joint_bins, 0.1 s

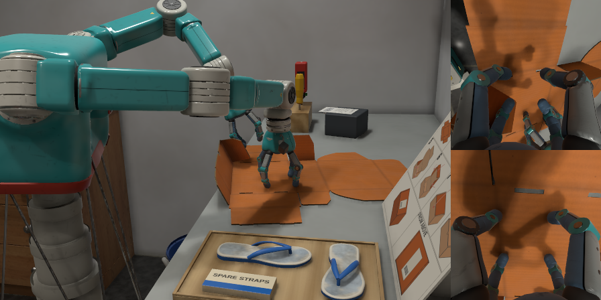R joints 90 14 -83 51 91 -79 -75, 556 -16 15, 0 0 -100, -64 77 0, 85, tips 0 -49 123, 46 0 123, 0 49 123, -47 0 123. L joints 104 57 -109 111 74 -44 -58, 517 173 67, 37 -16 -91, 76 62 20, 53, tips 0 34 123, 34 0 123, 0 -33 123, -34 0 123. Torso joints 309. Base. Camera 310 -1129 447, 10 95 -30, 99 -11 -4

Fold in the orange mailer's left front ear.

128 128 128 128 128 128 128 173 128 128 128 129 128 128 128 128 128 127 128 128 128 124 127 133 121 126 140 110 128 128 128 128 128 128 128 128 128 128 128 128 129 128 128 128
